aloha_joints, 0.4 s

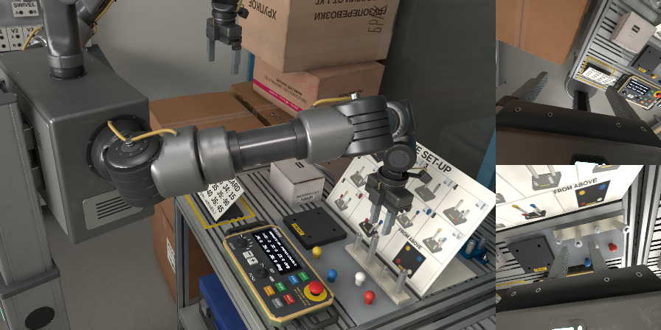R joints 107 33 -129 70 -66 23 -42, 620 -399 146, 0 0 -100, -20 -98 0, 36. L joints 130 18 -115 85 -84 38 151, 551 189 376, 0 0 -100, 0 -100 0, 110. Torso joints 714. Base. Camera -219 -889 862, 54 65 -53, 79 -61 6
[2.266, 0.306, -2.000, 1.477, -1.461, 0.671, 2.633, 1.00, 1.872, 0.580, -2.260, 1.221, -1.159, 0.404, -0.725, 0.33, 0.714, 0.000, 0.000, 0.000]

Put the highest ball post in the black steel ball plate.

[2.267, 0.308, -1.998, 1.481, -1.461, 0.670, 2.635, 1.00, 1.763, 0.601, -2.173, 1.209, -1.158, 0.313, -0.737, 0.33, 0.714, 0.000, 0.000, 0.000]
